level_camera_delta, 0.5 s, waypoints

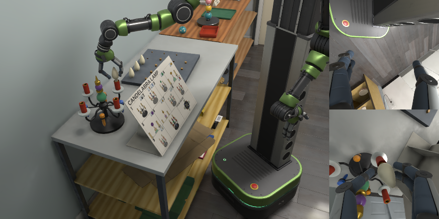R -311 793 1299, 23 97 2, 97 -23 8, 41, tips 0 -30 145, 12 28 146, -12 28 146. L 589 1073 1144, 33 92 21, 78 -39 49, 126, tips 0 75 145, 12 -74 147, -12 -74 147. Base. Camera 1810, -5 62 78, 100 7 0

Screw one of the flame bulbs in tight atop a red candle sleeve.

R500500501500516500491t500505500i500495500m500495500 L500500500 B500500500
